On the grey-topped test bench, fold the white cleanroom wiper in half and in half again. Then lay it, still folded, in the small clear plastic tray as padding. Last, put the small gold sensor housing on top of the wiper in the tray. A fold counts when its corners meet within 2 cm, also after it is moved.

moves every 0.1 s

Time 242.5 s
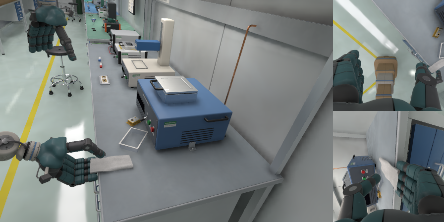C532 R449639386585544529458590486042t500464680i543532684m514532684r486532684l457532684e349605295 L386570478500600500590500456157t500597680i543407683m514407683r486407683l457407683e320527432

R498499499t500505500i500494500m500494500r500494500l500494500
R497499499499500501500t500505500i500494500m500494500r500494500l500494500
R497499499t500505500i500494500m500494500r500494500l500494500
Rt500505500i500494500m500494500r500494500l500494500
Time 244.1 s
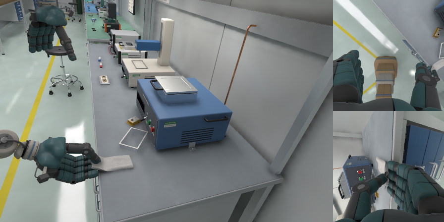C532 R447641385582549528454587484000t500484681i543506684m514506684r486506684l457506684e348605295 L386570478500600500590500456157t500597680i543407683m514407683r486407683l457407683e320527432

R497499499t500506500
Rt500505498i500497499m500497499r500497499l500497499
Rt500513494i500493497m500493497r500493497l500493497
Rt500520490i500490495m500490495r500490495l500490495
Rt500522489i500490495m500490495r500490495l500490495
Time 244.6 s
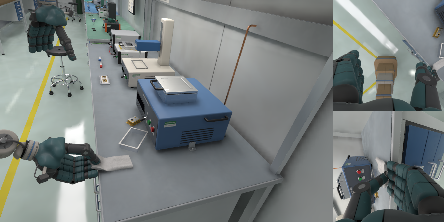C532 R446641385582550528453587484000t500485681i543505684m514505684r486505684l457505684e348605295 L386570478500600500590500456157t500597680i543407683m514407683r486407683l457407683e320527432

hold
hold
R503494500498500506500
R507489502496500513500
R511484505493500521500
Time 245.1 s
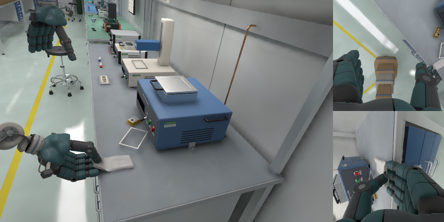C532 R448639385575561526442579481000t500485681i543505684m514505684r486505684l457505684e356605294 L385570478500600500590500456157t500597680i543407683m514407683r486407683l457407683e320527432

R513482506491500526500 L498499499
R513483505492500524500
R512487503493500519500
R510489503494500517500
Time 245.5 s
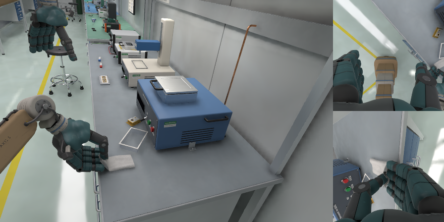C532 R454634387552584518421555473000t500485681i543505684m514505684r486505684l457505684e392599297 L386570478500600500590500456157t500597680i543407683m514407683r486407683l457407683e320527432

R510488504494500517500
R516488505492500522500
R522488506490500526500
R524489506492501525500
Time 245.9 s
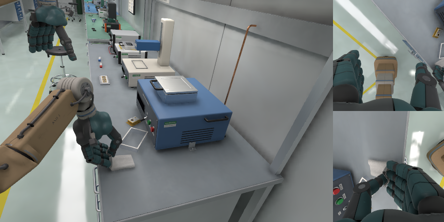C532 R461631390522597507408523468000t500485681i543505684m514505684r486505684l457505684e417584306 L386570478500600500590500456157t500597680i543407683m514407683r486407683l457407683e319528432

R523493506494501521500
R521497506495500517500
R521500506495500515500
R520502506495500513500
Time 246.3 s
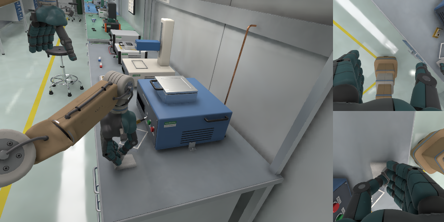C532 R470631393495600499405495468000t500485681i543505684m514505684r486505684l457505684e428574321 L386570478500600500590500456157t500597680i543407683m514407683r486407683l457407683e319528432

R518504506496500512500
R514506504497500510500
R509507502497500508500
R507508501497500506500
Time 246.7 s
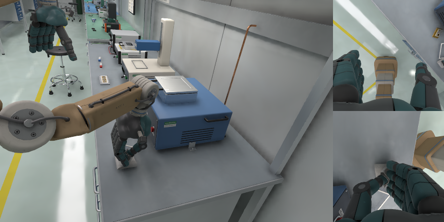C532 R476634395479597494408478468000t500485681i543505684m514505684r486505684l457505684e431567337 L386570478500600500590500456157t500597680i543407683m514407683r486407683l457407683e319528432

R504507501497500505500 L496498497
R501503500
hold
hold
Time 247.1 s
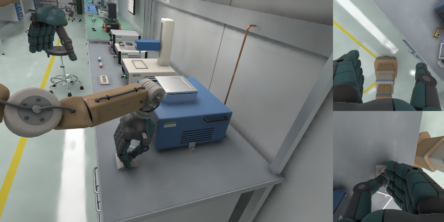C532 R477636396475596491409474469000t500485681i543505684m514505684r486505684l457505684e431564345 L386570478500600500590500456157t500597680i543407683m514407683r486407683l457407683e319528432

hold
R500498499501500497500
R503498500503499494500
R504498500503498493500
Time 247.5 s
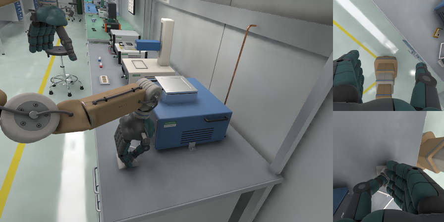C532 R479637396481598493408480467000t500485681i543505684m514505684r486505684l457505684e431565342 L386570478500600500590500456157t500597680i543407683m514407683r486407683l457407683e319528432

R503498500502499494500
R501498499501500496500
R499497499
hold
hold
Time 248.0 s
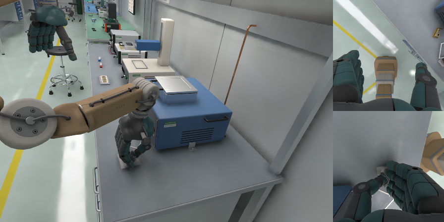C532 R480637396485599494407484466000t500485681i543505684m514505684r486505684l457505684e431567339 L386570478500600500590500456157t500597680i543407683m514407683r486407683l457407683e319528432

Rt500521490l500491496
R499498499t500511494i500500498m500500498r500500498l500500498
R500498499501499499500t500492498i500511499m500517500r500517500l500511499
R500497500t500479499i500527500m500525500r500525500l500527500
R500497499t500476501i500523500m500521500r500521500l500523500
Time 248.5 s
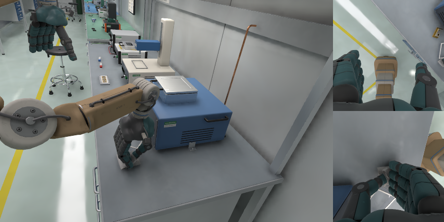C532 R481637396486599495407485465009t500482679i543516684m514516684r486516684l457516684e431567339 L386570478500600500590500456157t500597680i543407683m514407683r486407683l457407683e319528432

R500497500500501499500i500518500m500514500r500514500l500518500
R501497500501501498500m500509500r500509500
R501497500501500497500
R501497499501500496500
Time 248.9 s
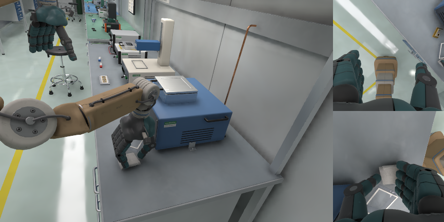C532 R482637397488599496407488466043t500464680i543533684m514533684r486533684l457533684e431567339 L386570478500600500590500456157t500597680i543407683m514407683r486407683l457407683e319528432

R501497500502500496500 L496498497
R502497500502500497500
R501497500501500497500
R501496500501500496500
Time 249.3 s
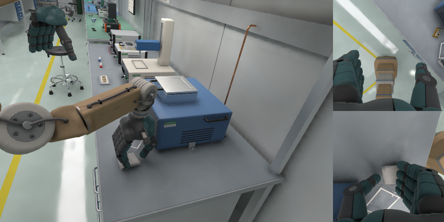C532 R483636397493600498406493466046t500463680i543534684m514534684r486534684l457534684e430568336 L386570478500600500590500456157t500597680i543407683m514407683r486407683l457407683e319528432

R501493501502500495500
R502487501503500493500
R501481501503500491500
R494479502502499494500
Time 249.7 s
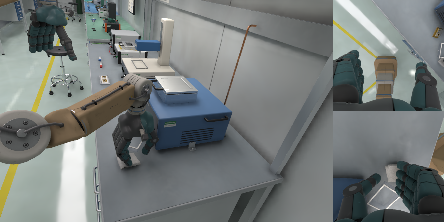C532 R485632398504600501406504465046t500463680i543534684m514534684r486534684l457534684e430570331 L386570478500600500590500456157t500597680i543407683m514407683r486407683l457407683e319528432

R487479505
R481482507499498503500 L496499498
R479486507498498505500
R486492505499499504500
